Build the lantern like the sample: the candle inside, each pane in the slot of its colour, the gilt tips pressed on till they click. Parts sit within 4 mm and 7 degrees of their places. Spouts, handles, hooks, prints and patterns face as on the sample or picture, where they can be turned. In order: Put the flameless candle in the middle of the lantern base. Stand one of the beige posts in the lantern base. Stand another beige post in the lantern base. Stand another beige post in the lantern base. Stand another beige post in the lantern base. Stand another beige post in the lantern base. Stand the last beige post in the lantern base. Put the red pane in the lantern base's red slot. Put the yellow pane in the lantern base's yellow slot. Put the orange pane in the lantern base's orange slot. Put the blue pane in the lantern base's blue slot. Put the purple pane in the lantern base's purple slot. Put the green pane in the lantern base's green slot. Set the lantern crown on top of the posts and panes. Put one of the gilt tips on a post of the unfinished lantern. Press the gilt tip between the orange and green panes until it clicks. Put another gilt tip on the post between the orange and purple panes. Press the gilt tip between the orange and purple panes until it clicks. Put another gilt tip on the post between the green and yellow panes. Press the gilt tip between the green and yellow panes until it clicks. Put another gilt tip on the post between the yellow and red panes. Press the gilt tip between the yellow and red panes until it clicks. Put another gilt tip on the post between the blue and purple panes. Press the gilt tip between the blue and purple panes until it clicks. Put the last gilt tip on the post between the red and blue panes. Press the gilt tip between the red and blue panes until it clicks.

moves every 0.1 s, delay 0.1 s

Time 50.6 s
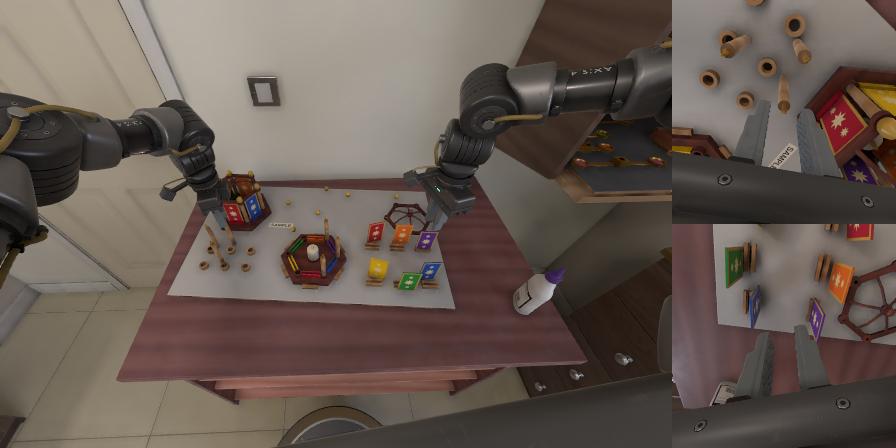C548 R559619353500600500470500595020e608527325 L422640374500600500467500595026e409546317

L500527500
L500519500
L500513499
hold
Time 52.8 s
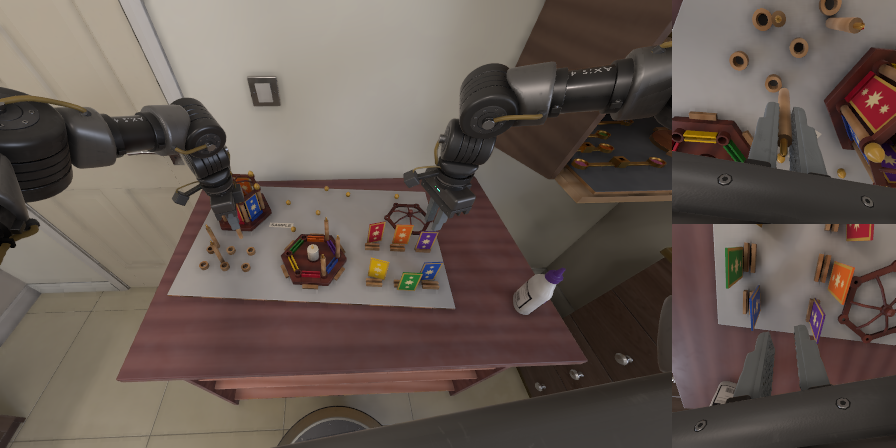C548 R559619353500600500470500595020e608527325 L435636366500600501467499595011e408543316

L554508469
L553511469
L552512471
L550511472e526508506
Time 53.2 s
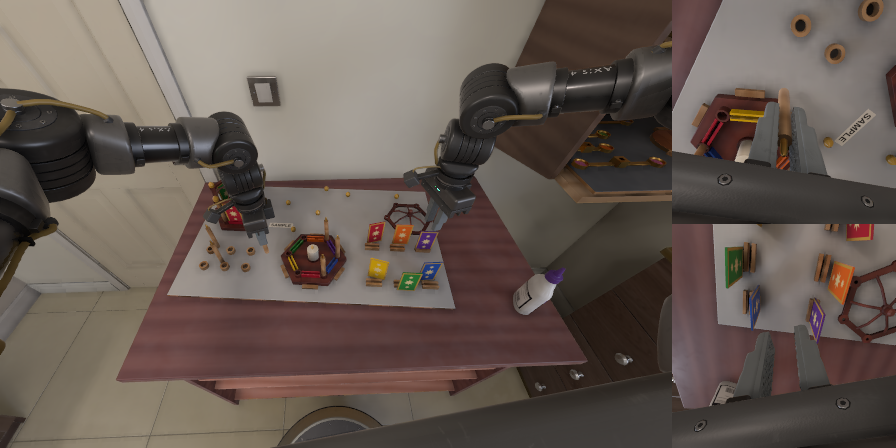C548 R559619353500600500470500595020e608527325 L456639355500600500467500595011e412544318

L542509476e525505505
L534507480
L525505486
L516505490
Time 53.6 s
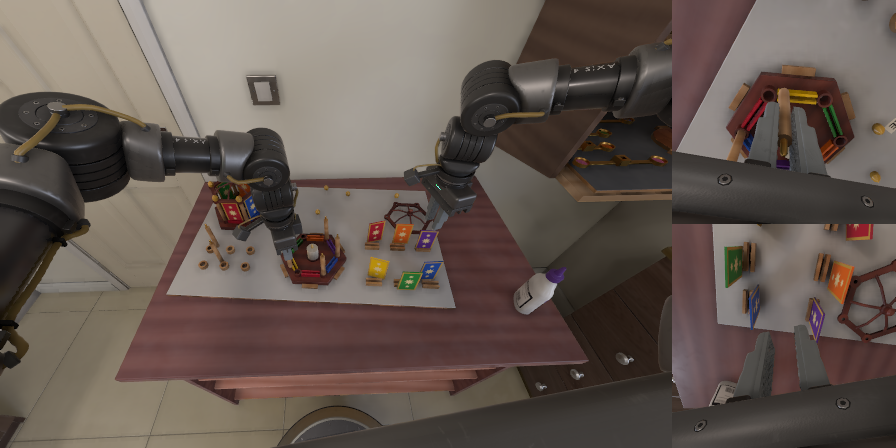C548 R559618353500600500470500595020e608526325 L471641346500600500467500595011e421546320

L509503495
L504501498
hold
hold
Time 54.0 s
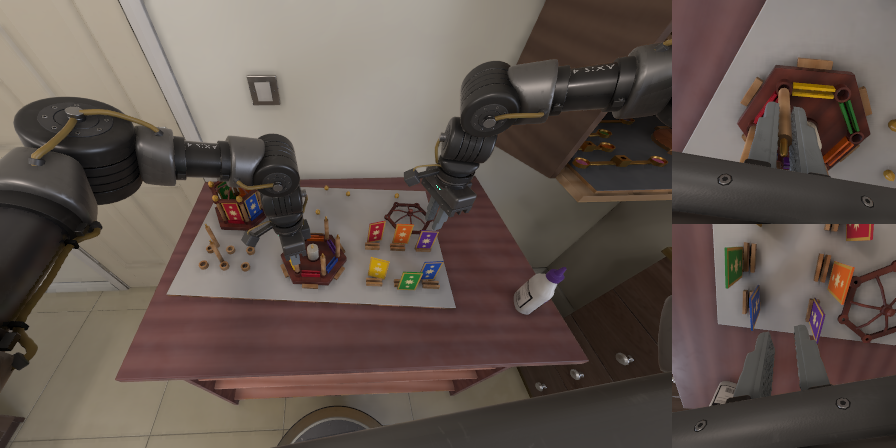C548 R559618353500600500470500595020e608527325 L475642344500600500467500595011e425548320

hold
L499501500
L499502500
L499504500
L500505500
L500506500
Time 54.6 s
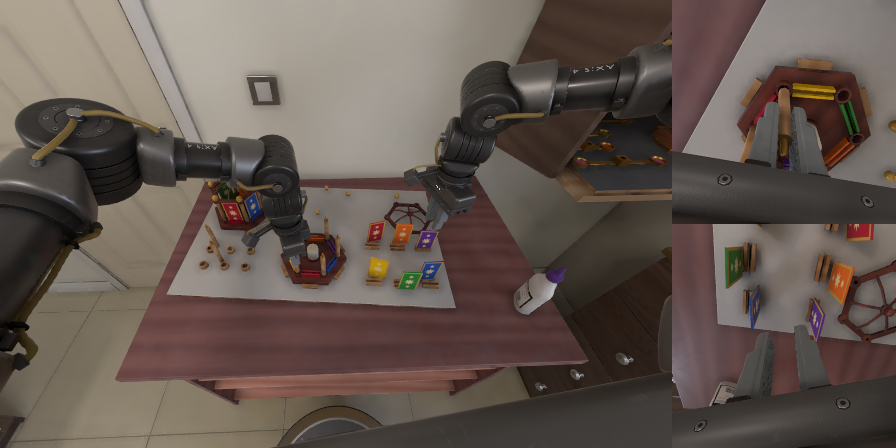C548 R559618353500600500470500595020e608527325 L475643344500600500467500595011e425548320

L500505500
L500505500
L500506500
L500507500
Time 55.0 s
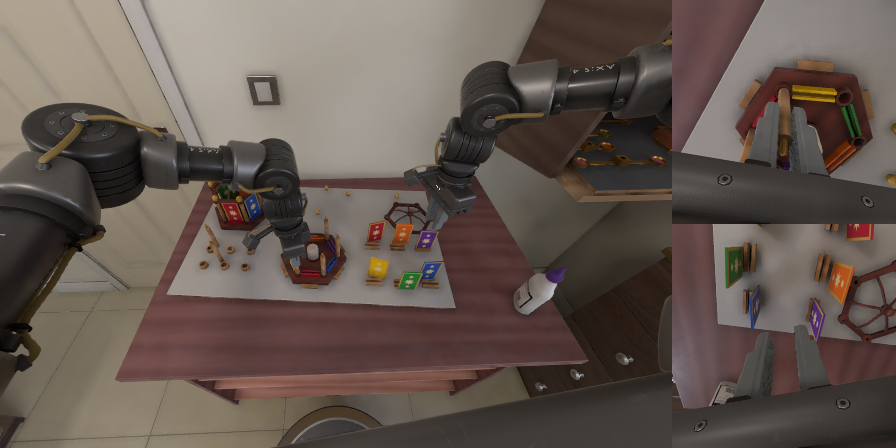C548 R559618353500600500470500595020e608527325 L475645344500600500467500595011e425550321

L500508500
L500509500
L500510500
L500510500
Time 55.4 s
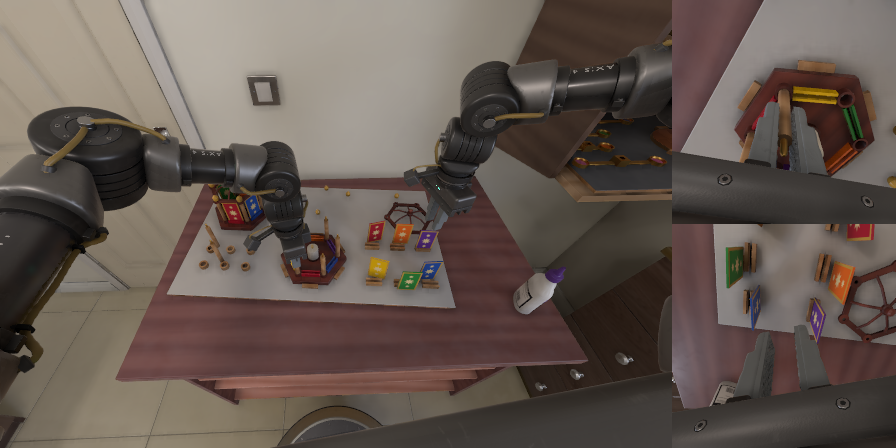C548 R559618353500600500470500595020e608527325 L475646344500600500467500594011e425551321

L499511500
L499511500
L499513500
L499513500
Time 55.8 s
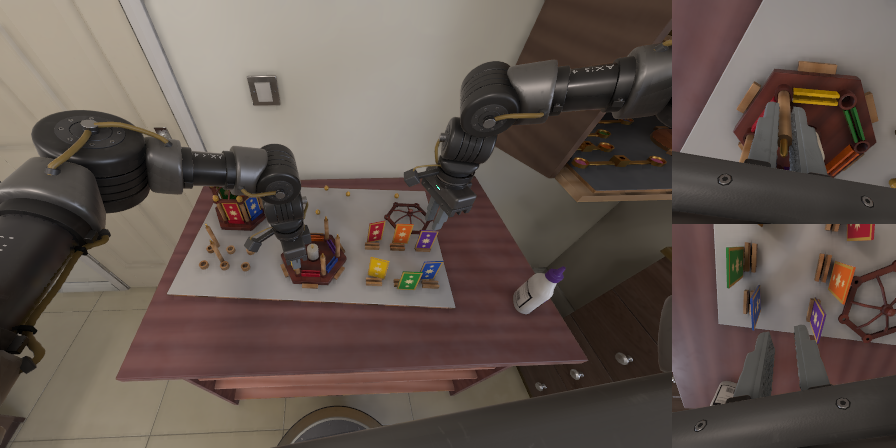C548 R559618353500600500470500595020e608527325 L475648345500600500467500595011e425552321

hold
hold
hold
L499505500
L499501500499500501515
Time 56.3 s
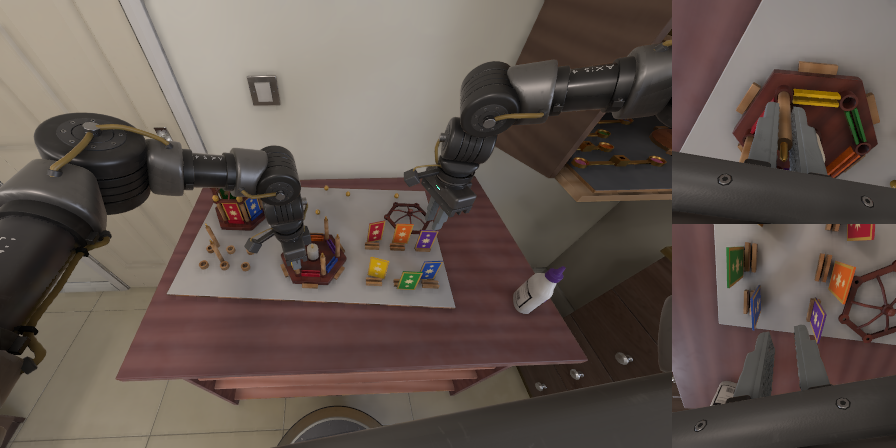C548 R559618353500600500470500595020e608527326 L475649345500600500467500595011e425552321

L499500500
hold
hold
L500498499
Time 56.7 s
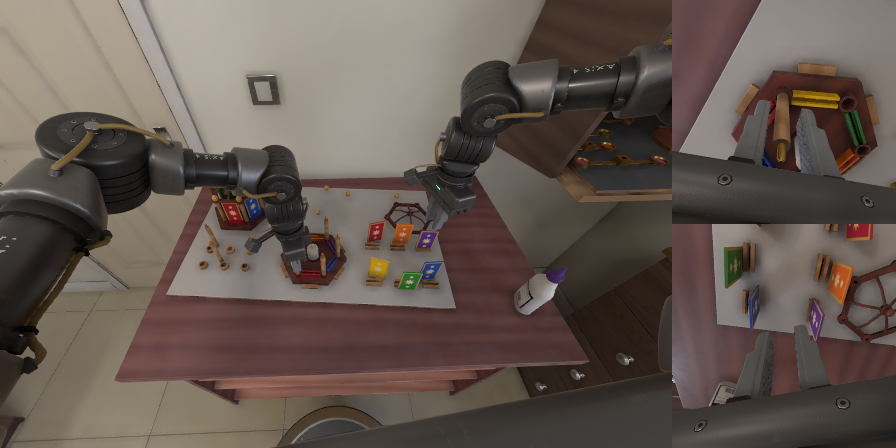C549 R559618353500600500470500595020e608526324 L475649344499600499467500595026e426552320

L500495499
L500489500
L500479500
L500470500
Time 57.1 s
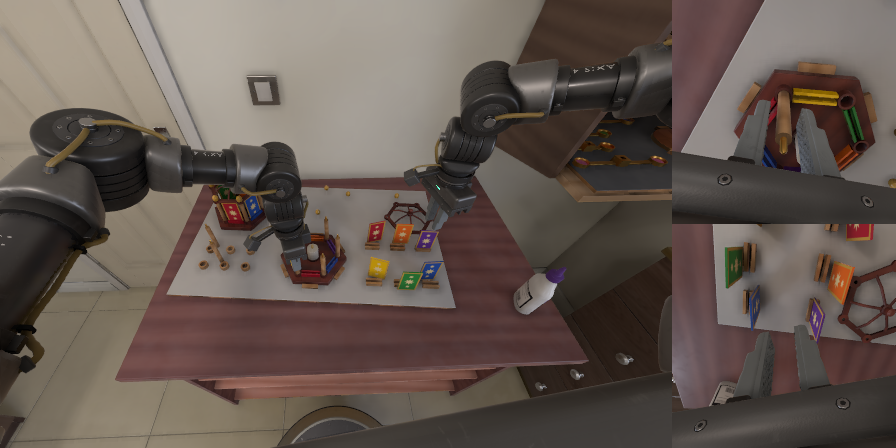C548 R559618353500600500470500595020e608526325 L475646344499600500467500594026e426551320

L498464500e494474498
L493464501e493468496
L483472504e485470494
L471482506500500500500
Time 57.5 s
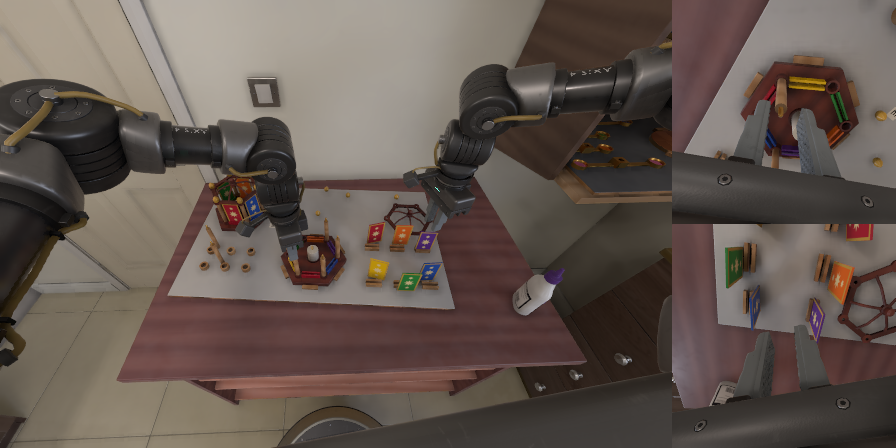C548 R559619353500600500470500595020e608527325 L473634344499600500467500595026e423542320

L458491510
L447500511
L442506512
L442507512
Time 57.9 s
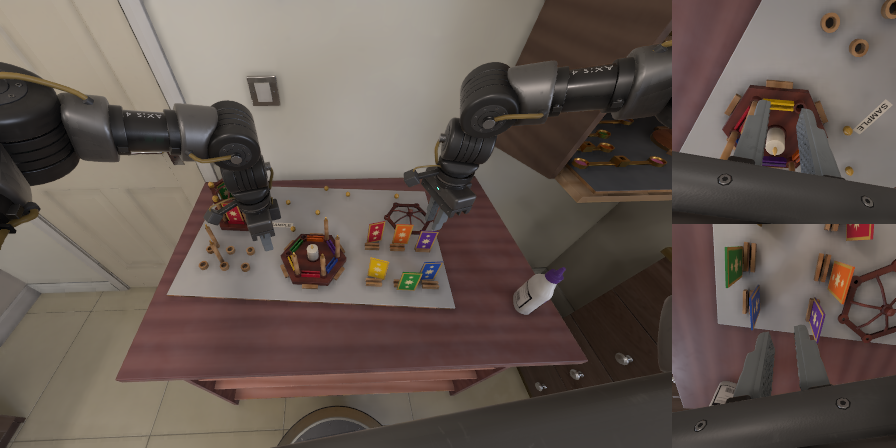C548 R559619353500600500470500595020e608527325 L457630348500600500467500595026e412537317

L442508513e465503488
L445507512e469502488
L447507512e474501489
L452506510
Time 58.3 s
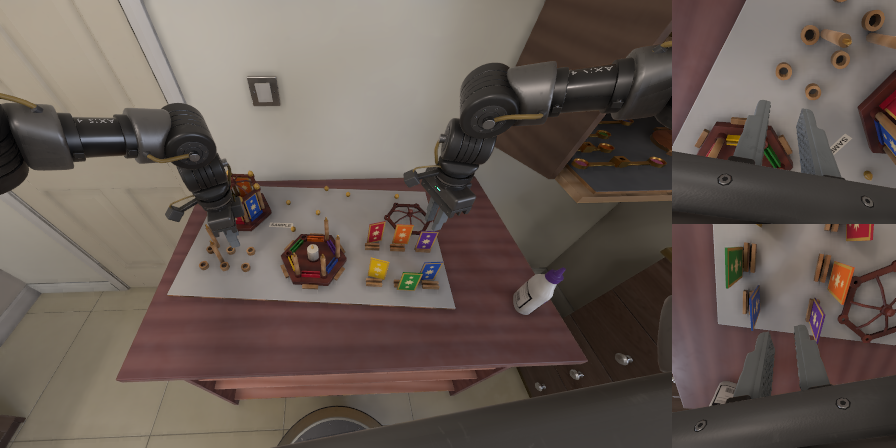C548 R559619353500600500470500595020e608527325 L435633353500600500467500595026e399539312

L461505508
L469504506
L479503505
L487502503
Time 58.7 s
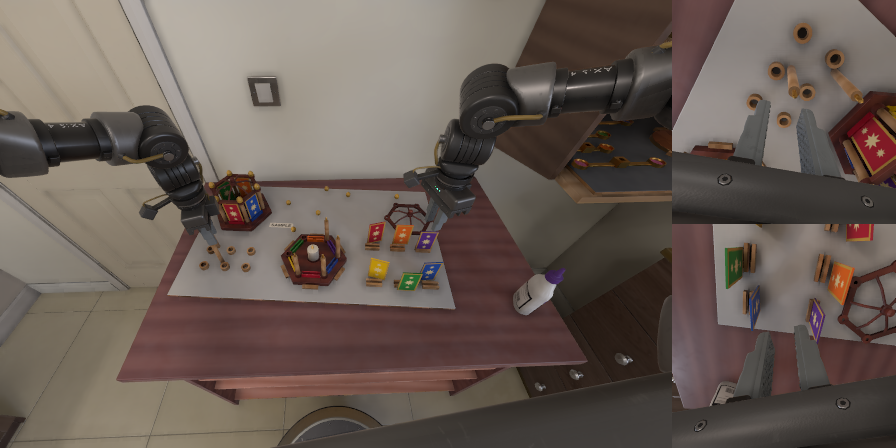C548 R559619353500600500470500595020e608527325 L420635356500600500467500595026e392540309

L494501501
hold
hold
L500500500
hold
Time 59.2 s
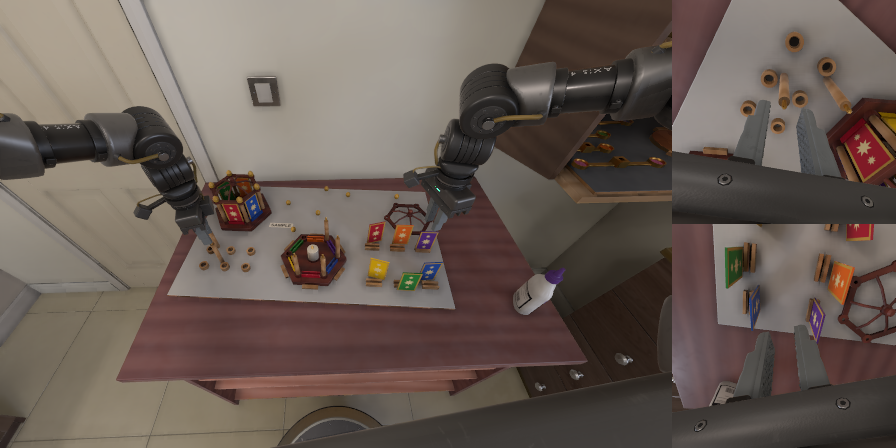C548 R559619353500600500470500595020e608527325 L418636357500600500467500595026e390540309

L500502500
L501507500
L501517500
L500527500
L500531500
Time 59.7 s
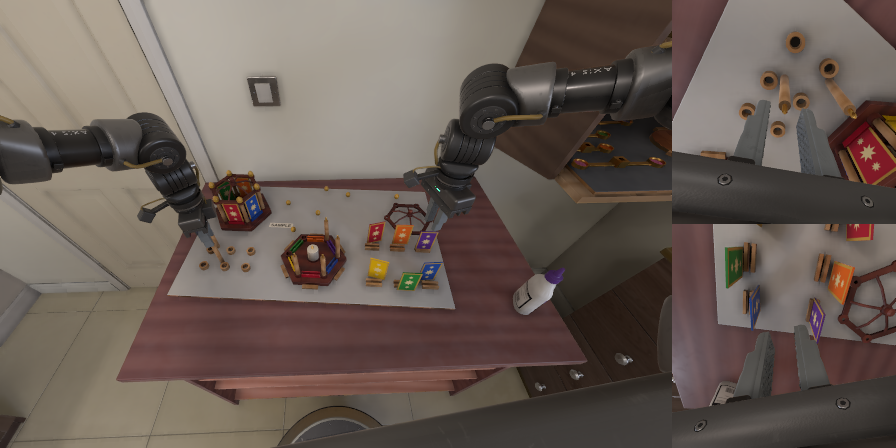C548 R559619353500600500470500595020e608527325 L418640357499600500467500595026e391542309

L500530500
L500523500
L500516500
L500508500
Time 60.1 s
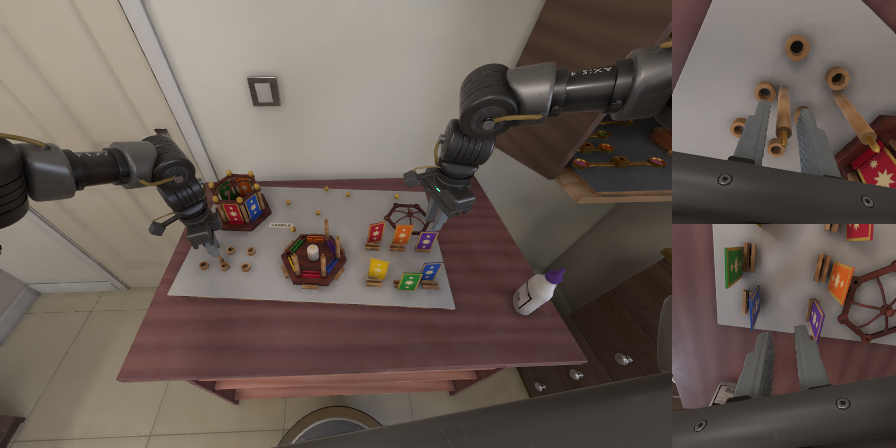C548 R559619353500600500470500595020e608527325 L418651357500600500467500595026e392550310

hold
hold
L500500500500500500474
hold
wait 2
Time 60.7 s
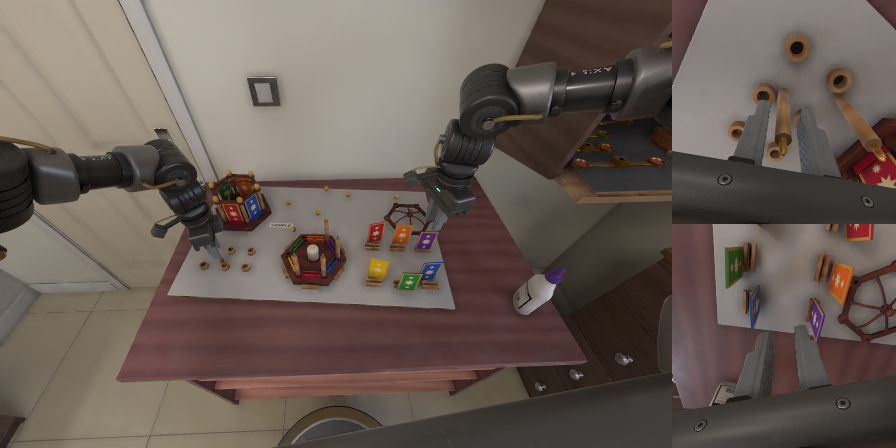C548 R559619353500600500470500595020e608527325 L418652357500600500467500595025e392552311

hold
hold
L500499499
L500495499
L501488500e498490499
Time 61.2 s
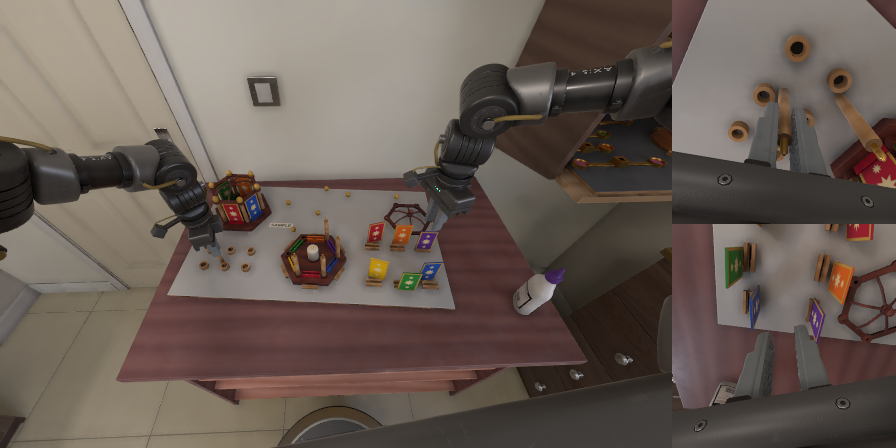C548 R559619353500600500470500595020e608527325 L418652357500600500467500595011e392552311

L502478501e500481499
L505469500
L516468501
L528473501
